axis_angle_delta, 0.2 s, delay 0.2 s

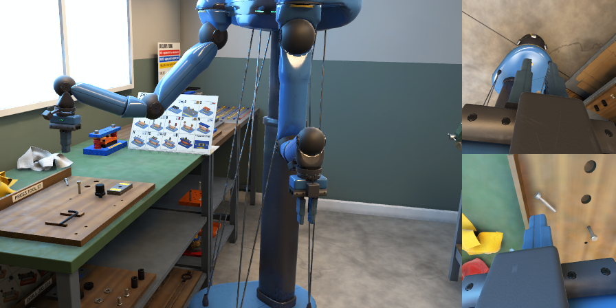R 629 -364 992, 5 -1 -100, -64 77 -4, 0. L 268 450 899, 0 1 -100, 87 -50 0, 21. Base. Camera 1192 1192 1376, -63 -73 -24, -76 65 2

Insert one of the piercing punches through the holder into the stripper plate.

right position: 0.6 0.8 -3.9; rotation: -0.02 0.07 1.00 15.5; gripper: 2.4
left position: 0.0 0.0 0.0
base: 0.0 0.0 0.0
